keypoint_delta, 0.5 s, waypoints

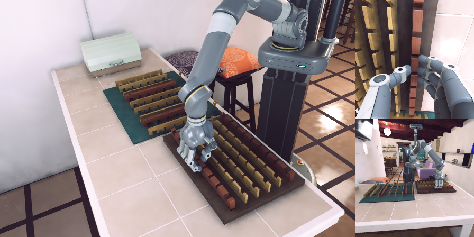R 32 723 756, 2 100 2, -89 3 -45, 13, tips 0 -20 175, 30 17 177, 0 16 178, -30 16 178. Base. Camera 794, -4 58 81, 100 6 0

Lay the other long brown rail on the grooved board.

R512505502473501485495497496t500513495i500494498m500494498r500493497 B500500500
